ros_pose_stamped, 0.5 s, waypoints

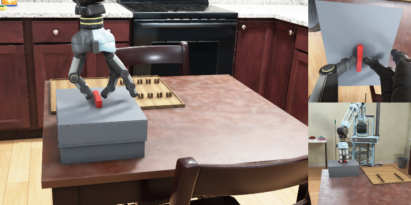R 744 -61 903, 5 3 -100, 92 40 6, 20, tips 0 -23 175, 30 97 175, 0 20 178, -30 97 175. Camera 1056 -1082 1247, -14 93 -33, 99 16 3
pose: {position: {x: 0.7445, y: -0.0614, z: 0.9029}, orientation: {x: 0.549, y: 0.835, z: 0.026, w: 0.014}}
gripper: {position: 0.0196}
thumb: {thumb_x: 0.0000, thumb_y: -0.0229, thumb_z: 0.1751}
index: {index_x: 0.0303, index_y: 0.0967, index_z: 0.1752}
middle: {middle_x: 0.0000, middle_y: 0.0200, middle_z: 0.1777}
ring: {ring_x: -0.0303, ring_y: 0.0972, ring_z: 0.1753}

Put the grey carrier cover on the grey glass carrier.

pose: {position: {x: 0.7438, y: -0.0619, z: 0.9923}, orientation: {x: 0.549, y: 0.835, z: 0.026, w: 0.014}}
gripper: {position: 0.0562}
thumb: {thumb_x: 0.0000, thumb_y: -0.0415, thumb_z: 0.1752}
index: {index_x: 0.0303, index_y: 0.1244, index_z: 0.1576}
middle: {middle_x: 0.0000, middle_y: 0.0384, middle_z: 0.1777}
ring: {ring_x: -0.0303, ring_y: 0.1241, ring_z: 0.1576}
